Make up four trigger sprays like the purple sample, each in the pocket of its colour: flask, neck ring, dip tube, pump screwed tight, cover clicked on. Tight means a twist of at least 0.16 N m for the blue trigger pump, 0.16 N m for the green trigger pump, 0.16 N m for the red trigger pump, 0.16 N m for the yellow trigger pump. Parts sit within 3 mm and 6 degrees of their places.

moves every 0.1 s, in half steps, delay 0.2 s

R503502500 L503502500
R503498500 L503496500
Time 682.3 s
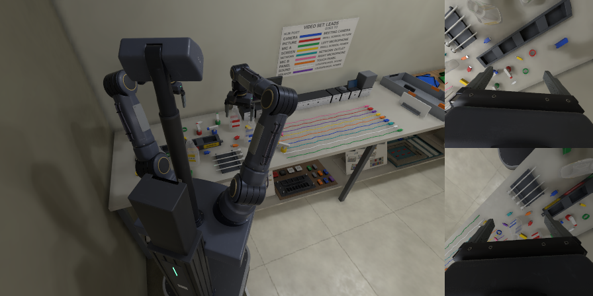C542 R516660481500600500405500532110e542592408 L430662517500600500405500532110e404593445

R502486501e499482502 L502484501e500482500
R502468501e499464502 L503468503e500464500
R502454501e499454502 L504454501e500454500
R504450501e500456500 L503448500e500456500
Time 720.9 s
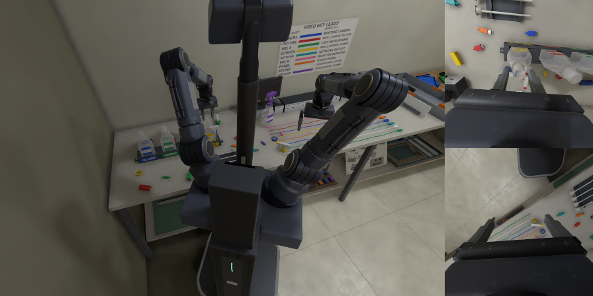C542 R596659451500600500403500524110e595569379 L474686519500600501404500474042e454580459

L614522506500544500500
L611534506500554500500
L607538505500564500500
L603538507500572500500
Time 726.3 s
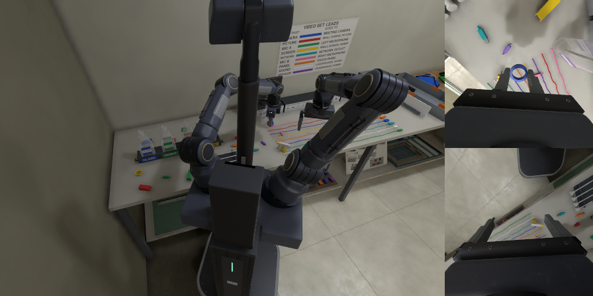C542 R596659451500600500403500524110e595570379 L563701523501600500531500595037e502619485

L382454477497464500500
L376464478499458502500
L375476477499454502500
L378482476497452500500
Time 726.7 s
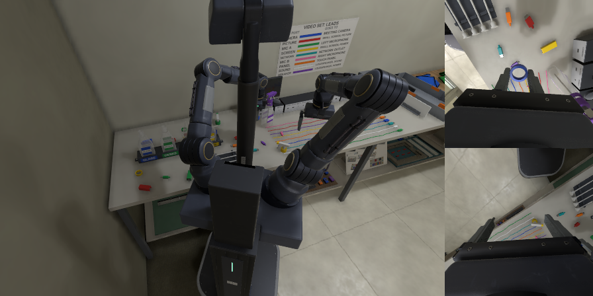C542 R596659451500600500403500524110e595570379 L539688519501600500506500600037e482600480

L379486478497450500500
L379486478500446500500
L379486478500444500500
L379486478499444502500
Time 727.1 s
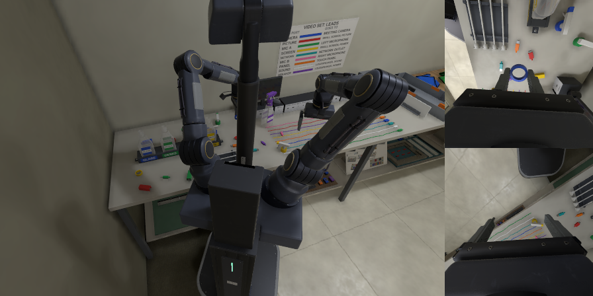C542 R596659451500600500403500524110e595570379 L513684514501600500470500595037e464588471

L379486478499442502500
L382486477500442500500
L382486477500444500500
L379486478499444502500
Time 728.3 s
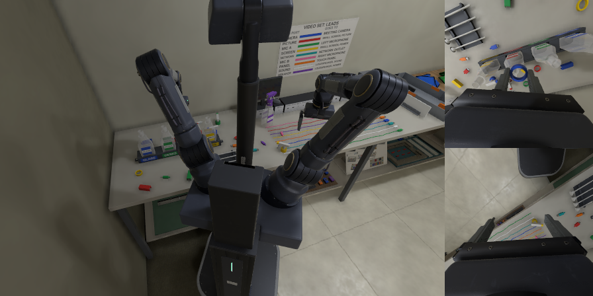C542 R596659451500600500403500524110e595570379 L435674501501600500400501508037e440573436

L376488478500474503500
L375488477500478503500
L376494478500480500500
L382506477500482500500
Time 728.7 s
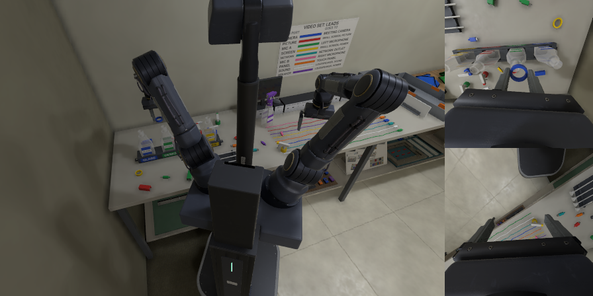C542 R596659451500600500403500524110e595570379 L408671497500600501401500486037e438574434

L409528483500486500500e466524524
L437544488500490503500
L471542494500494503500
L491530498
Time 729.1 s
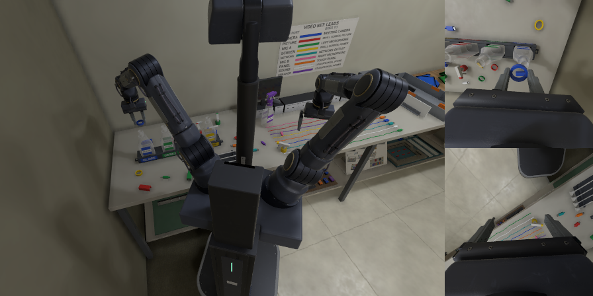C542 R596659451500600500403500524110e595569379 L386674492501600500404501474037e432578439

L500516497
L501508498
hold
hold
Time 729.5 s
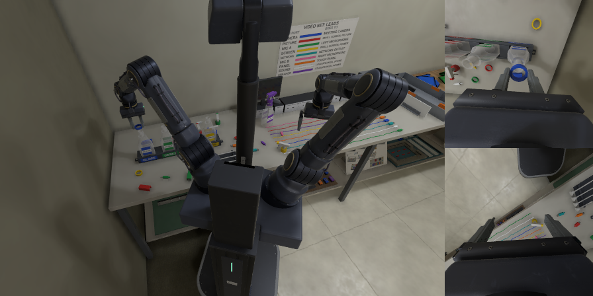C542 R596659451500600500403500524110e595569379 L383679492500600500404500472037e429581442

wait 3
L500502500
L500504500498500499500
L500510503485500495500
L500516506471500491500
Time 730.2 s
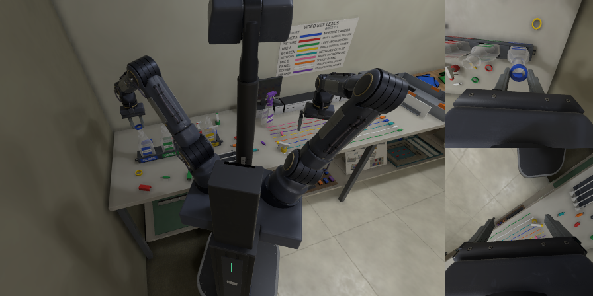C542 R596659451500600500403500524110e595569379 L383679492500600500404500472037e429581442

L502520507465500488500
L500520503468500491500
L500518500483500496500
L501516498
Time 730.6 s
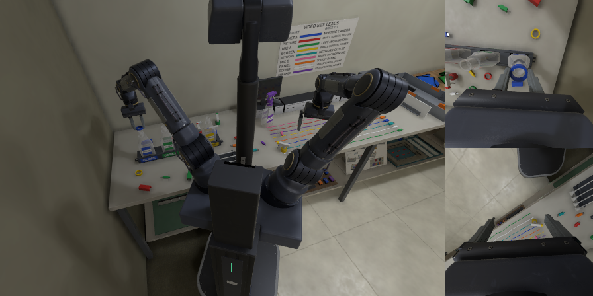C542 R596659451500600500403500524110e595569379 L383682493507598480404501472037e426588451

L502510494506500502500
L504508490513500503500
L502508491522500506500
L500512497528500508500
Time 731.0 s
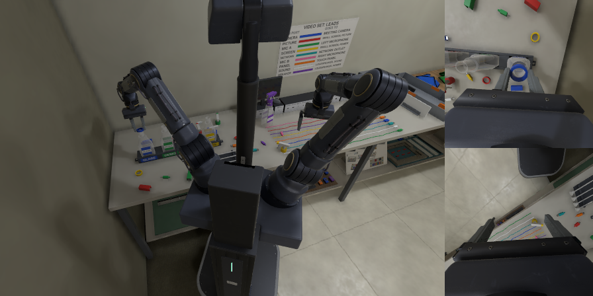C542 R596659451500600500403500524110e595569379 L384685493507597478404500472037e425591455

L500514500525500508500
L500512503519500506500
L499508502511500502500
L500504500504500501500
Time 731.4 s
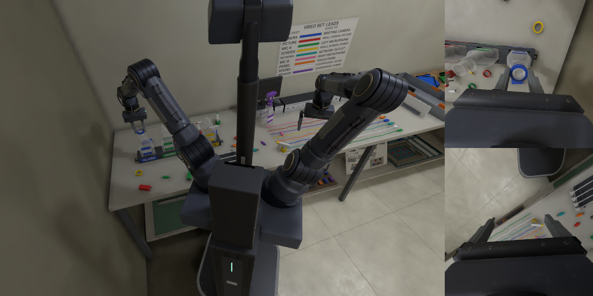C542 R596659451500600500403500524110e595569379 L384687492502600495404500472037e426585448

hold
L501500498
hold
hold
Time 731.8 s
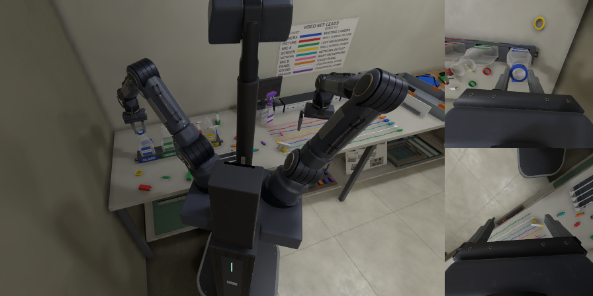C542 R596659451500600500403500524110e595569379 L384688493501600499404500472037e426585447

hold
L501502498
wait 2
L501512498
L501522498
L501524498
L500518500
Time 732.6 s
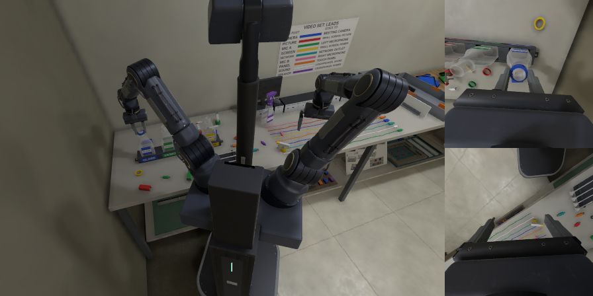C542 R596659451500600500403500524110e595569379 L384689493501600498404501472037e426585447

L501512498
L500508500500500500513
hold
hold
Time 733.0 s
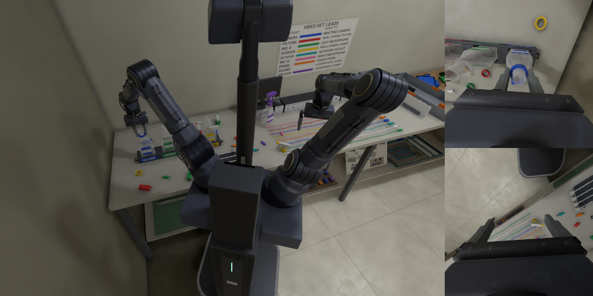C542 R596659451500600500403500524110e595569379 L384693493501600498404501472037e425586448

L500502497
hold
hold
hold
L501484498
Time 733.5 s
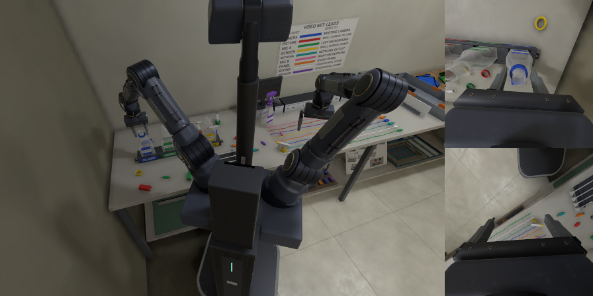C542 R596659451500600500403500524110e595569379 L384693493501600498404501472050e425586448

L502464501500500500505
L506446505
L513444516
L530468542
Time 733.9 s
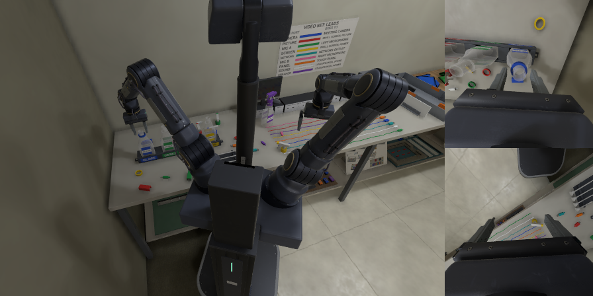C542 R596659451500600500403500524110e595569379 L384688493501600498404501472052e426585447

L549500572
L563532589500500500500
L568548593502500501500
L566554592
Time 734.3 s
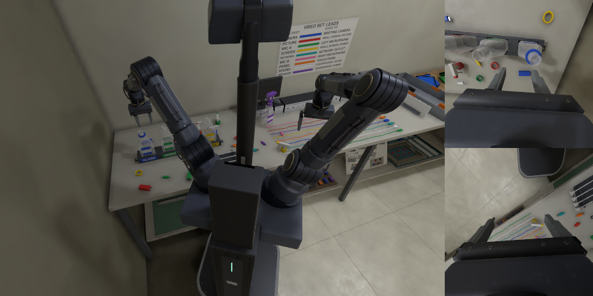C542 R596659451500600500403500524110e595569379 L392683504501600498404501472055e429584448

L566556592
L566558594503500500500
L566558594
L565556590
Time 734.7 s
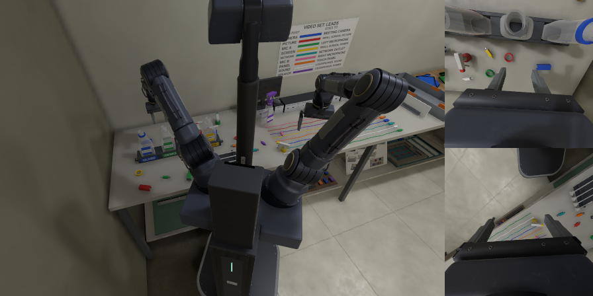C542 R596659451500600500403500524110e595569379 L406694524501600499404500472055e432592463

L563558589
L561566585
L558572579
L541574557
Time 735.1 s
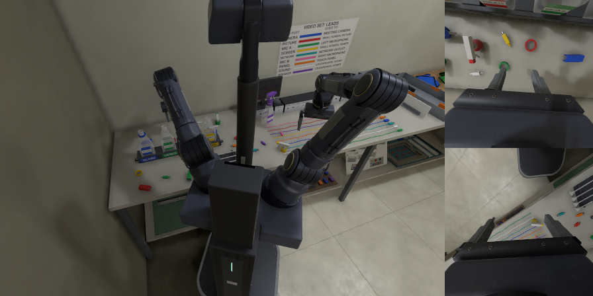C542 R596659451500600500403500524110e595569379 L420707544501600499404501472055e437606478

L527572536
L510556516
L502536504
L498516499
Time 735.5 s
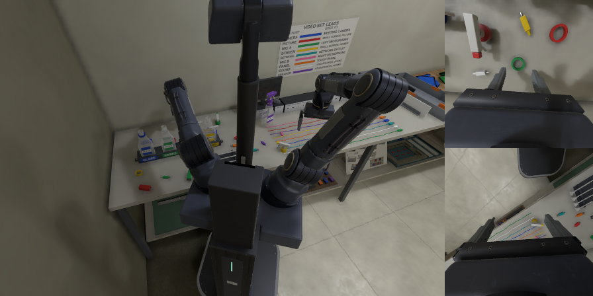C542 R596659451500600500403500524110e595569379 L428722555501600499404500472055e443623489

L500506497502500501500
hold
hold
hold
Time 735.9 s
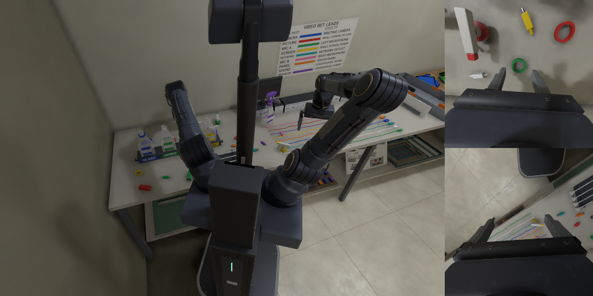C542 R596659451500600500403500524110e595569379 L428726555500600500404500472055e443627490

L498512499
L498526499
L500542497
L501546498502502501487
L501536498
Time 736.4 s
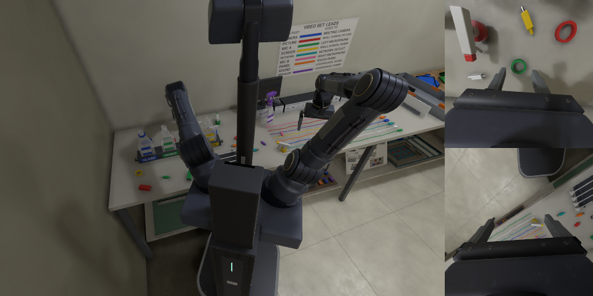C542 R596659451500600500403500524110e595569379 L428728555500600500404500472055e443629490

L498520499
L498508499
hold
L501502498
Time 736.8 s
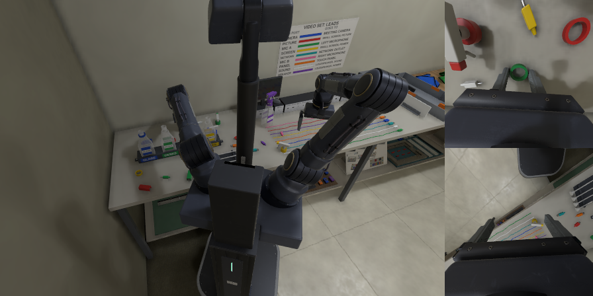C542 R596659451500600500403500524110e595569379 L428735555500600500404500473042e443633491

L500502500500500500486
hold
hold
hold
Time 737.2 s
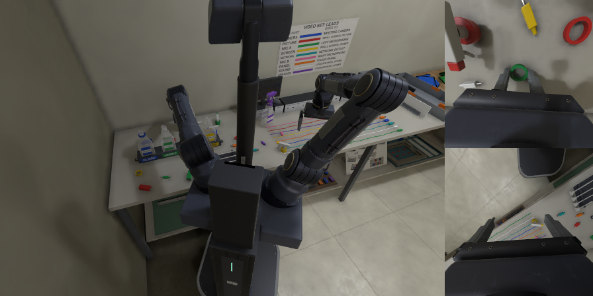C542 R596659451500600500403500524110e595569379 L428735555500600500404500473038e443634492

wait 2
L501484496
L498464490
L492434472
L486416449
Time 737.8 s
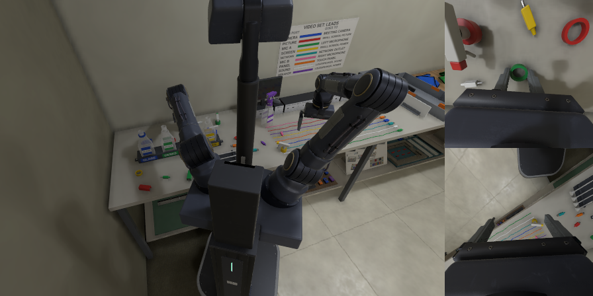C542 R596659451500600500403500524110e595569379 L428733555500600500404500473038e443633491

L481406431
L479408421
L477406417
L477406414
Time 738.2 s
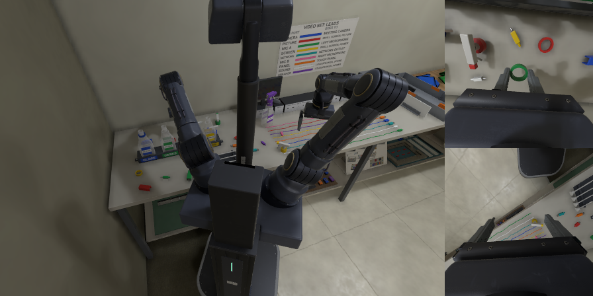C542 R596659451500600500403500524110e595569379 L425715544499600501404500473038e441613484

L477406414
L477406414
L477404414
L478412415
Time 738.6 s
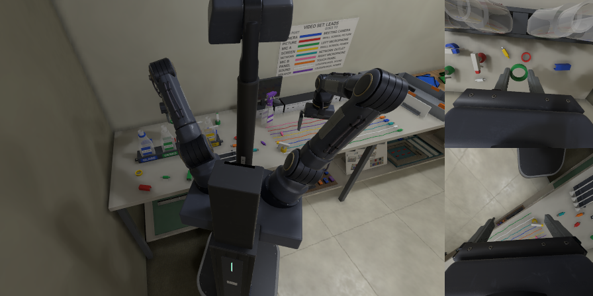C542 R596659451500600500403500524110e595569379 L420695526499600501404500473038e438593468

L479424421
L479440426
L483472440
L488504458500498500500
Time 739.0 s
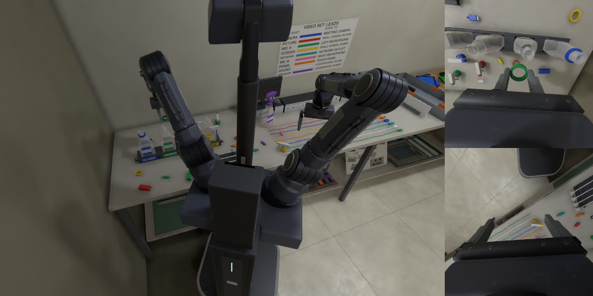C542 R596659451500600500403500524110e595569379 L415677509499600501404500473038e438579448

L494522479
L498524493
L498516499
L500508500
